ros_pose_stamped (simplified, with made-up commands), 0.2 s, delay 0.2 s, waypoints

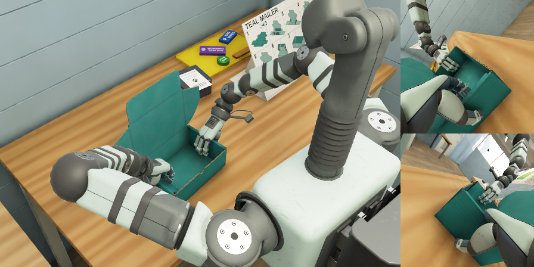R 508 -111 24, -5 17 -98, -17 97 18, 22, tips 13 22 104, 18 56 106, 3 57 105, -11 57 102. L 470 98 49, 0 0 -100, -19 98 0, 42, tips 12 -12 104, 18 -67 105, 4 -65 105, -11 -65 102. Base. Camera -196 485 1010, 56 -44 -70, -62 -78 0
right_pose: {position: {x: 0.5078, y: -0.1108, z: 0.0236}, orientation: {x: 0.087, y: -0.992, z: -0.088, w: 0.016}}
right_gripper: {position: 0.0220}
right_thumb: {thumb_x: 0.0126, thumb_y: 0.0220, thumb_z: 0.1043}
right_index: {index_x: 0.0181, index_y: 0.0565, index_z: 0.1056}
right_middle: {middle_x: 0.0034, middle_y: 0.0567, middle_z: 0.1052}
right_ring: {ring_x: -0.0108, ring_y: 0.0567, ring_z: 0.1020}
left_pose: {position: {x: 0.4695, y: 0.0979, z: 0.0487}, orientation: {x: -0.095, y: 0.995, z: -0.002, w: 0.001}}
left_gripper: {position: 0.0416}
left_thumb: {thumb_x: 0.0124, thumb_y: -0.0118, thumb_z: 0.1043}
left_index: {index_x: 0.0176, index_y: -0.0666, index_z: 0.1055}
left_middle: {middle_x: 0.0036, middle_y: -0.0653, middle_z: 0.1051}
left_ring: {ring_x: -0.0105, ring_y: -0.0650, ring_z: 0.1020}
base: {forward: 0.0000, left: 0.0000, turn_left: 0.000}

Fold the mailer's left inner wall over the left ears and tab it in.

right_pose: {position: {x: 0.5059, y: -0.1096, z: 0.0169}, orientation: {x: 0.083, y: -0.993, z: -0.080, w: 0.021}}
right_gripper: {position: 0.0217}
right_thumb: {thumb_x: 0.0127, thumb_y: 0.0218, thumb_z: 0.1043}
right_index: {index_x: 0.0177, index_y: 0.0567, index_z: 0.1047}
right_middle: {middle_x: 0.0034, middle_y: 0.0563, middle_z: 0.1052}
right_ring: {ring_x: -0.0108, ring_y: 0.0566, ring_z: 0.1019}
left_pose: {position: {x: 0.4691, y: 0.1015, z: 0.0342}, orientation: {x: -0.095, y: 0.995, z: 0.029, w: -0.006}}
left_gripper: {position: 0.0196}
left_thumb: {thumb_x: 0.0134, thumb_y: -0.0279, thumb_z: 0.1021}
left_index: {index_x: 0.0176, index_y: -0.0589, index_z: 0.1047}
left_middle: {middle_x: 0.0035, middle_y: -0.0591, middle_z: 0.1041}
left_ring: {ring_x: -0.0105, ring_y: -0.0598, ring_z: 0.1020}
base: {forward: 0.0002, left: 0.0000, turn_left: 0.000}
